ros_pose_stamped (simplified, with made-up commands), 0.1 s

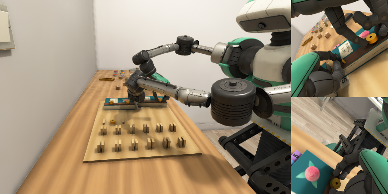R 451 -233 54, 0 1 -100, -100 5 0, 24, tips 15 27 124, 24 66 125, 6 66 125, -10 40 66, -21 39 59. L 560 -203 23, -2 -26 -97, 8 96 -26, 0, tips 33 -78 95, 29 -110 121, 5 -40 64, -10 -37 58, -22 -38 54. Base. Camera 626 559 330, -12 -94 -32, -99 11 3
right_pose: {position: {x: 0.4505, y: -0.2325, z: 0.0536}, orientation: {x: -0.689, y: 0.725, z: 0.004, w: 0.005}}
right_gripper: {position: 0.0242}
right_thumb: {thumb_x: 0.0152, thumb_y: 0.0271, thumb_z: 0.1243}
right_index: {index_x: 0.0239, index_y: 0.0663, index_z: 0.1249}
right_middle: {middle_x: 0.0064, middle_y: 0.0663, middle_z: 0.1247}
right_ring: {ring_x: -0.0098, ring_y: 0.0404, ring_z: 0.0658}
right_little: {little_x: -0.0210, little_y: 0.0393, little_z: 0.0592}
left_pose: {position: {x: 0.5597, y: -0.2033, z: 0.0231}, orientation: {x: -0.040, y: -0.991, z: 0.130, w: 0.007}}
left_gripper: {position: 0.0000}
left_thumb: {thumb_x: 0.0329, thumb_y: -0.0782, thumb_z: 0.0947}
left_index: {index_x: 0.0288, index_y: -0.1100, index_z: 0.1212}
left_middle: {middle_x: 0.0053, middle_y: -0.0402, middle_z: 0.0642}
left_ring: {ring_x: -0.0101, ring_y: -0.0374, ring_z: 0.0584}
left_little: {little_x: -0.0221, little_y: -0.0379, little_z: 0.0543}
base: {forward: 0.0000, left: 0.0000, turn_left: 0.000}

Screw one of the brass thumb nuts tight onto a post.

right_pose: {position: {x: 0.4506, y: -0.2335, z: 0.0529}, orientation: {x: -0.688, y: 0.725, z: 0.002, w: 0.003}}
right_thumb: {thumb_x: 0.0151, thumb_y: 0.0280, thumb_z: 0.1243}
right_index: {index_x: 0.0239, index_y: 0.0660, index_z: 0.1246}
right_middle: {middle_x: 0.0064, middle_y: 0.0664, middle_z: 0.1248}
right_little: {little_x: -0.0216, little_y: 0.0393, little_z: 0.0585}
left_pose: {position: {x: 0.5605, y: -0.2025, z: 0.0176}, orientation: {x: -0.040, y: -0.992, z: 0.119, w: 0.006}}
left_thumb: {thumb_x: 0.0336, thumb_y: -0.0780, thumb_z: 0.0948}
left_index: {index_x: 0.0280, index_y: -0.1019, index_z: 0.1236}
left_middle: {middle_x: 0.0053, middle_y: -0.0401, middle_z: 0.0644}
left_ring: {ring_x: -0.0101, ring_y: -0.0376, ring_z: 0.0582}
left_little: {little_x: -0.0219, little_y: -0.0379, little_z: 0.0543}
